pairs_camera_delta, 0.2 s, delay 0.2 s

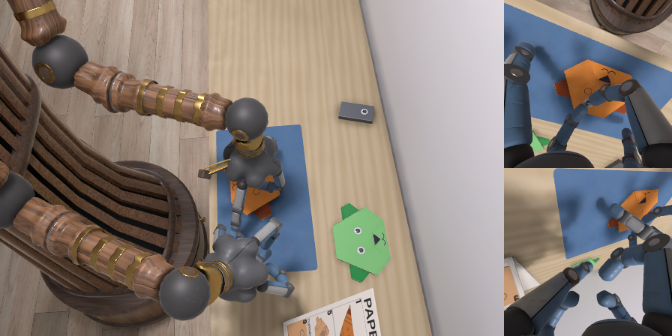R 29 179 1002, 48 -7 87, 48 -81 -33, 15, tips 0 0 179, 34 0 132, 0 34 132, -34 0 132. L 8 41 1149, 6 47 88, -92 -30 23, 11, tips 0 16 163, 121 0 175, 0 -15 163, -121 0 175. Base. Camera 1077, -6 -47 -88

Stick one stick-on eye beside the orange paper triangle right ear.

R: position x=+0 y=+0 z=+0 grip=+1 thumb thumb_x=+0 thumb_y=-1 thumb_z=+0 index index_x=+0 index_y=+0 index_z=+0 middle middle_x=+0 middle_y=+0 middle_z=+0 ring ring_x=+0 ring_y=+0 ring_z=+0 | L: position x=+3 y=+16 z=+29 grip=-11 thumb thumb_x=+0 thumb_y=-3 thumb_z=-2 index index_x=+0 index_y=+0 index_z=-1 middle middle_x=+0 middle_y=+5 middle_z=-3 ring ring_x=+0 ring_y=+0 ring_z=+0 | base forward=+0 left=+0 turn_left=+0.0
